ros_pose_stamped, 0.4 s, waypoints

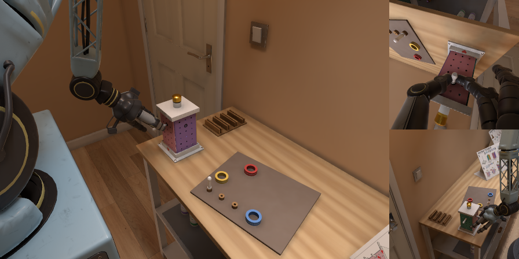R 481 398 961, 66 -20 -73, -3 96 -29, 4, tips 0 -15 175, 30 94 176, 0 12 177, -30 94 176. Base. Camera 158 -308 1474, 46 68 -57, 81 -58 -3
pose: {position: {x: 0.4805, y: 0.3979, z: 0.9610}, orientation: {x: -0.068, y: 0.927, z: -0.134, w: 0.345}}
gripper: {position: 0.0038}
thumb: {thumb_x: 0.0000, thumb_y: -0.0151, thumb_z: 0.1752}
index: {index_x: 0.0303, index_y: 0.0943, index_z: 0.1763}
middle: {middle_x: 0.0000, middle_y: 0.0120, middle_z: 0.1775}
ring: {ring_x: -0.0303, ring_y: 0.0942, ring_z: 0.1759}
base: {forward: 0.0000, left: 0.0000, turn_left: 0.000}

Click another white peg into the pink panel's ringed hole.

pose: {position: {x: 0.4867, y: 0.3980, z: 0.9616}, orientation: {x: -0.068, y: 0.927, z: -0.134, w: 0.345}}
gripper: {position: 0.0000}
thumb: {thumb_x: 0.0000, thumb_y: -0.0017, thumb_z: 0.1694}
middle: {middle_x: 0.0000, middle_y: -0.0094, middle_z: 0.1669}
base: {forward: 0.0000, left: 0.0001, turn_left: 0.000}
